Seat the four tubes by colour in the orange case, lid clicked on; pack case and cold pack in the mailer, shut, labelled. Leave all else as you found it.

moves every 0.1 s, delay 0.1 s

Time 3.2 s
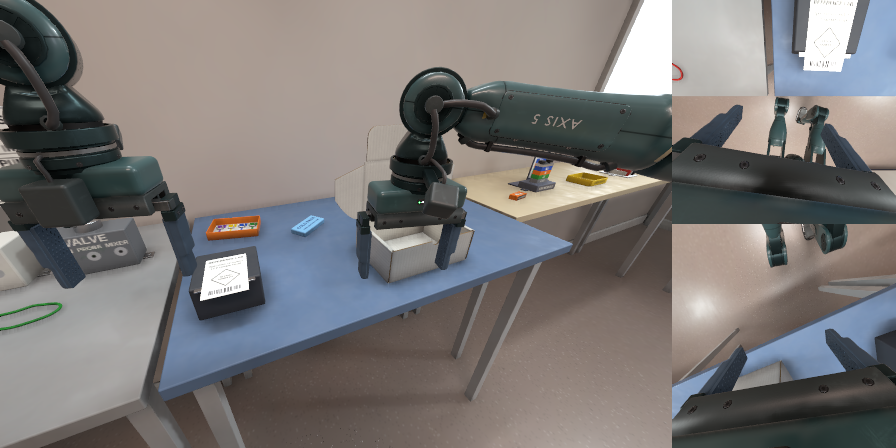C528 R526556323499600500401499483110e597513301 L444546307500600500598500518110e388503256 E490528

hold
R500498500 L500498500
R500492500e500492500 L500492500e500492500
R500484500e500483500 L500484500e500483500
R500477500e500478500 L500477500e500478500
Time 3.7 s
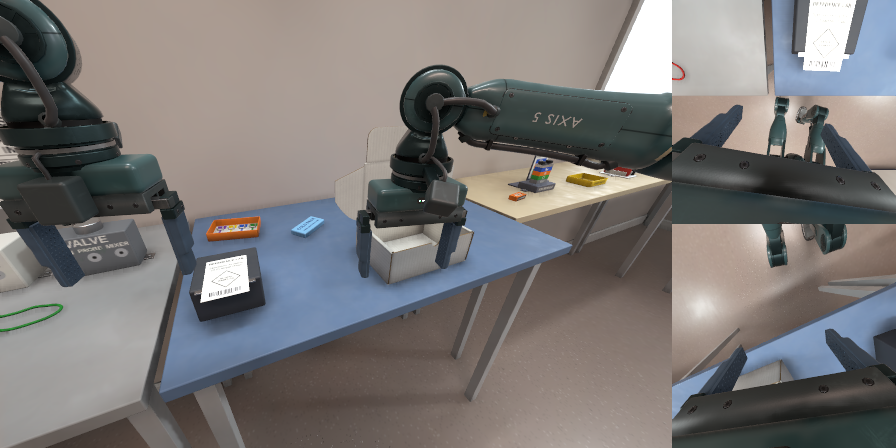C528 R526555323499600500401499483110e597512301 L444546307500600500598500518110e388503256 E490528

R500473500e499477500 L500473500e501477500
R500473500e499477500 L500474500e501477500
R500478500e500478500 L500478500e500478500
R500479500e500478500 L500479500e500478500
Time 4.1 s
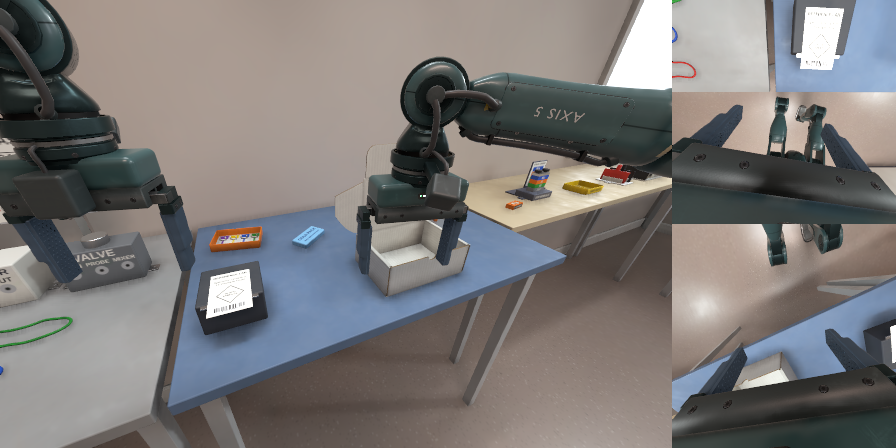C528 R526554323499600500401499483110e597513301 L444545307500600500598500518110e388503256 E490528

R500479500e500478500 L500478500e500478500
R500479500e500478500 L500479500e500479500
R500479500e500479500 L500479500e500479500
R500481500e500480500 L500481500e500480500
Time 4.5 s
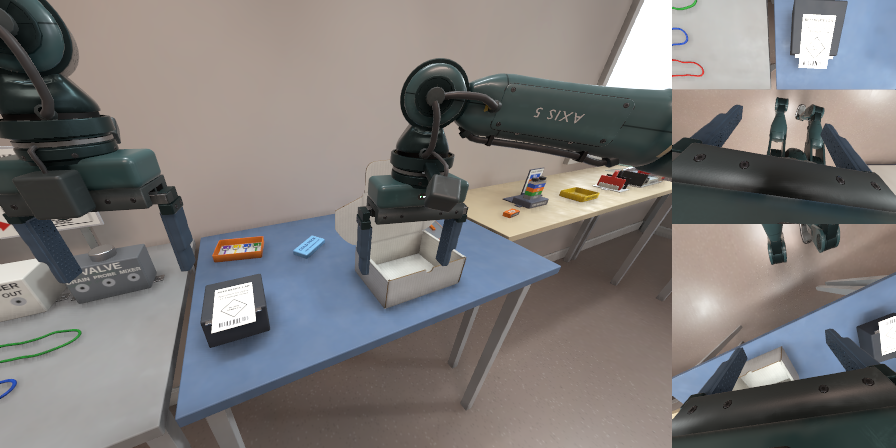C528 R526554323499600500401499483110e597513301 L444545307500600500598500518110e388503256 E490528

R500485500e501482501 L500485500e499481500
R500492500e501488501 L500493500e499488500
hold
L500500500
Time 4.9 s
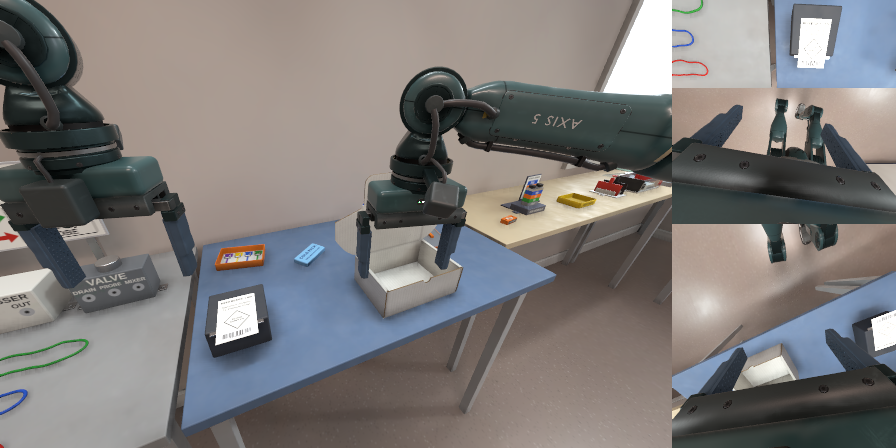C528 R526556323499600500401499483110e597513301 L444547307500600500598500517110e388503256 E490528

hold
hold
hold
B501501505
B504504515
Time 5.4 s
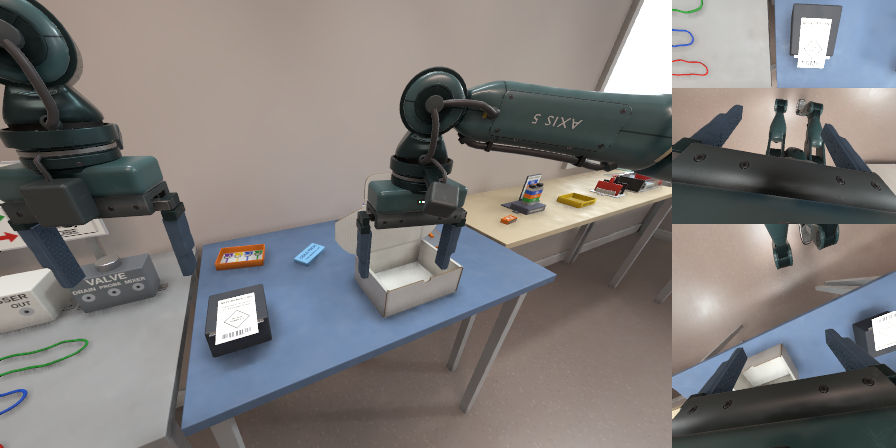C528 R526556323499600500401499483110e598513301 L444546307500600500598500518110e388503256 E490528

B507508529
B509512542
B512515554
B514517563
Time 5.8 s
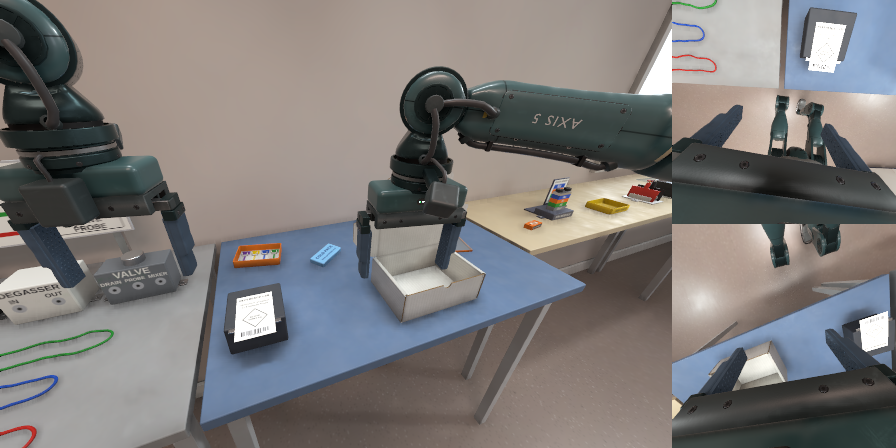C528 R526556323499600500401499483110e597513301 L444546307500600500598500518110e388503256 E490528

B515519569
B516521575
B517522578
B517522578
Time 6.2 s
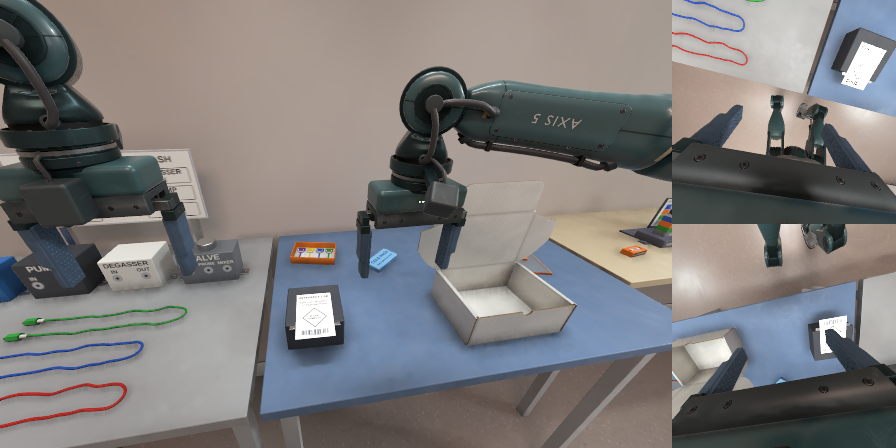C528 R526556323499600500401499483110e597513301 L444546307500600500598500518110e388503256 E490528

B516522577
B515521572
B514518566
B513515557
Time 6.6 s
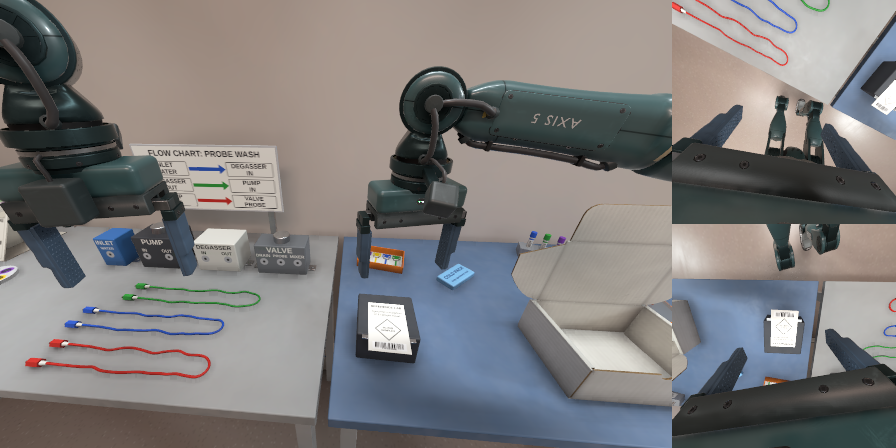C528 R526556323500600500401499483110e598512301 L444546307500600500598500518110e388503256 E490528

B510512546
B508510534
B505506521
hold
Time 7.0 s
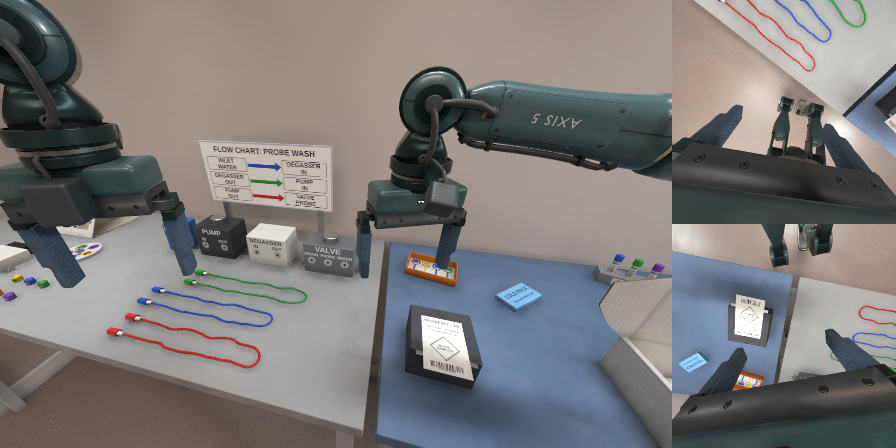C528 R526556323500600500401500483110e598512301 L444546307500600500598500518110e388503256 E490528

hold
hold
hold
hold
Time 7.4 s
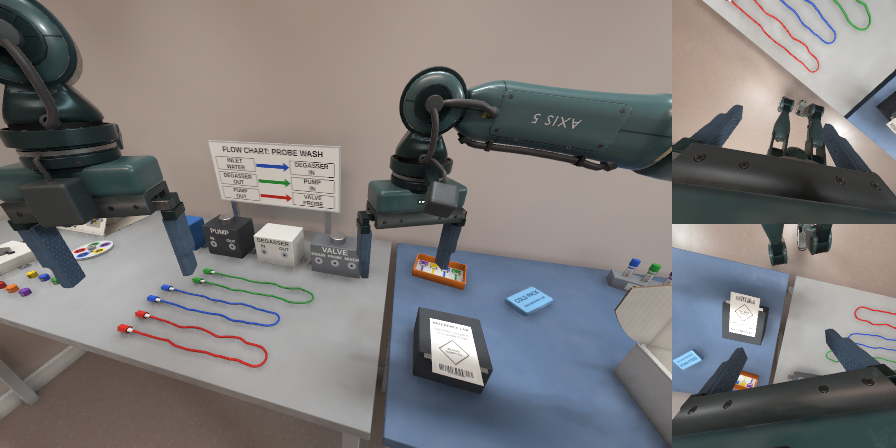C528 R526556323499600500401499483110e597513301 L444546307500600500598500518110e388503256 E490528

E497500
E479501
E450502
E423503
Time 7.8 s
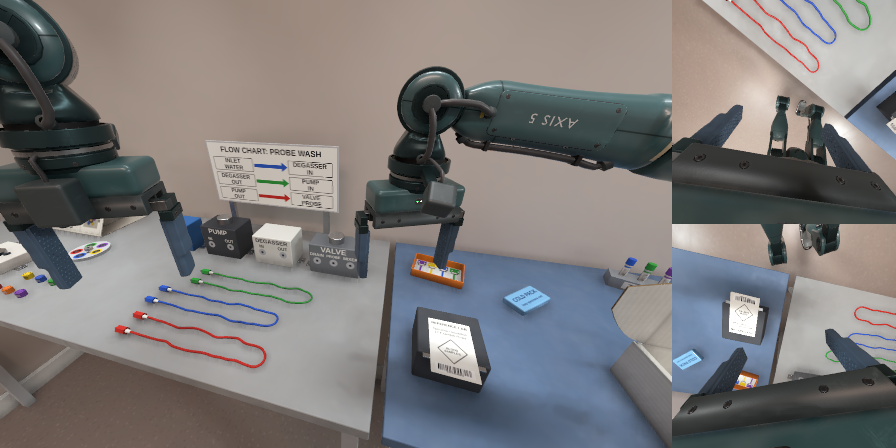C528 R524556323499600500402499481110e596512303 L442546306500600500598500519110e388503254 E489528

E411503
E422503
E449502
hold
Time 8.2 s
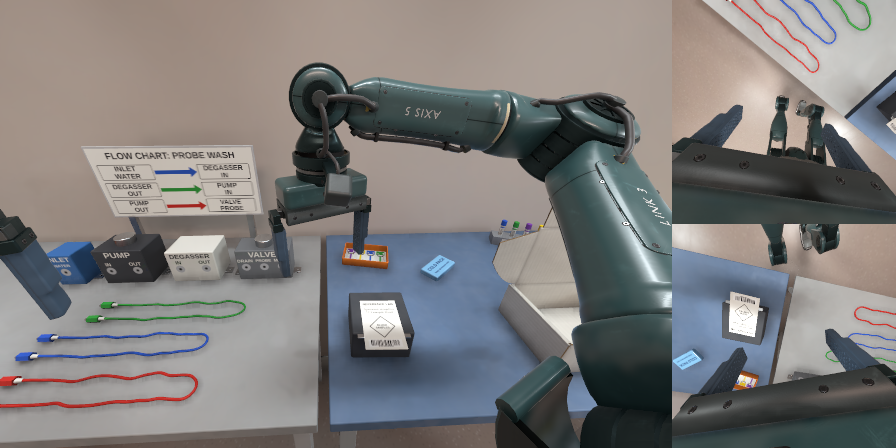C528 R493555326499600500413499451110e567512329 L421546283500600500587500550110e385502216 E471528

hold
hold
hold
hold
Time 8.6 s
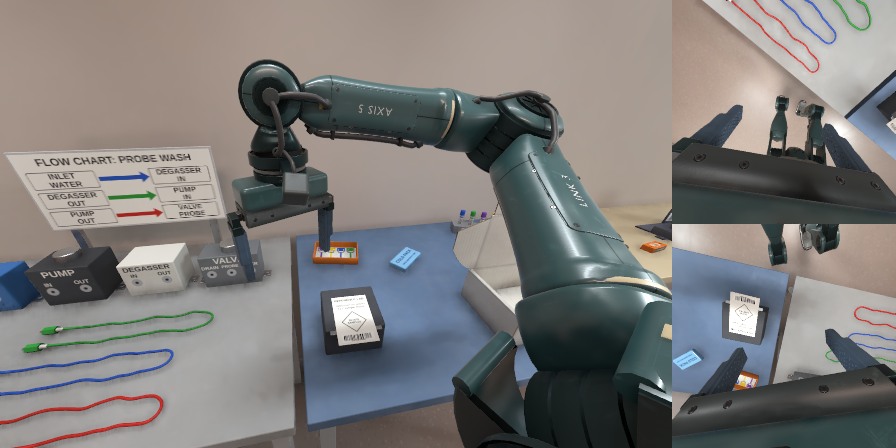C529 R484555325500600500418499443110e558512335 L416546275500600500582500557110e387502206 E466529

hold
R500501500 L500501500
R500507500e500507500 L500507500e500507500
R500515500e500515500 L500515500e500515500
R500522500e500522500 L500522500e500521500
R500526500e500524501 L500525500e499524500
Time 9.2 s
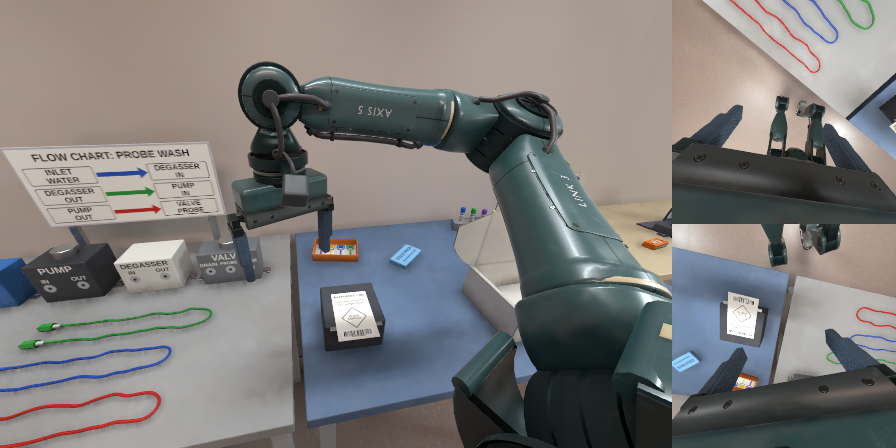C529 R484556325500600500418499443110e558512335 L416546275500600500582500557110e387502206 E466529

R500525500e500523501 L500525500e499524500
R500521500e500521500 L500521500e500521500
R500514500e500517499 L500514500e502517500
hold
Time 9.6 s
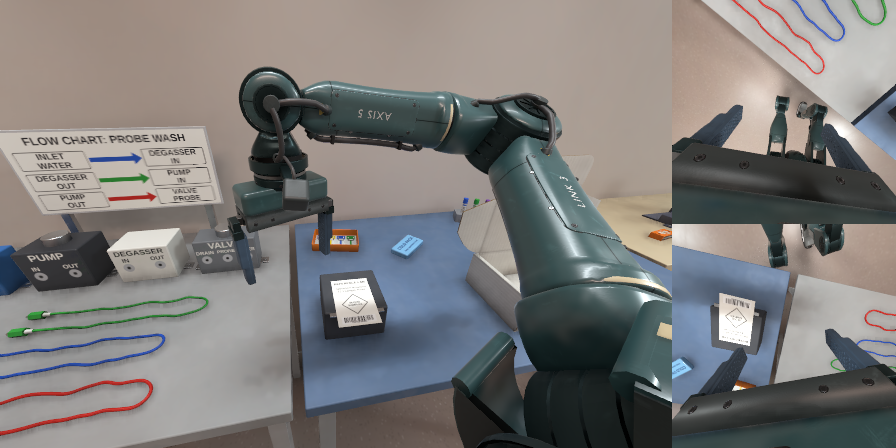C529 R484557325500600500418499443110e558512335 L416547275500600500582500557110e387502206 E466529

R500500500
hold
hold
hold
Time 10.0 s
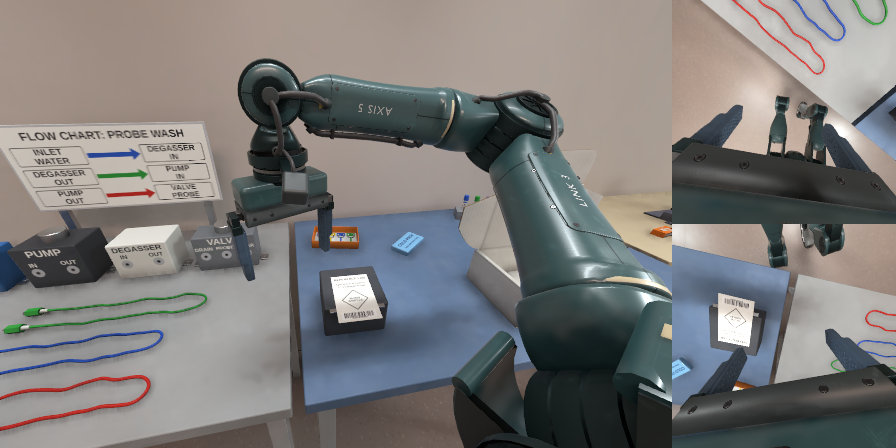C529 R484555325499600500418499443110e558512335 L416546275500600500582500557110e387502206 E466529

R501503506499504501500
R503505513497509502500
R505508522495517503500
R506511530493523503500
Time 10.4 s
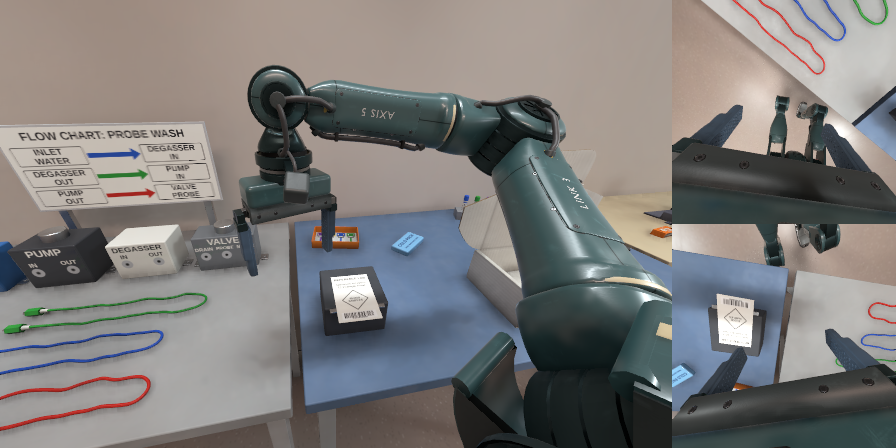C529 R485557328498600497413496451110e560513335 L416546275500600500582500557110e387502206 E466529

R507514537491527504500
R508515542490530505500
R508516545490533506500e517515500
R508516545490533505500e515512499
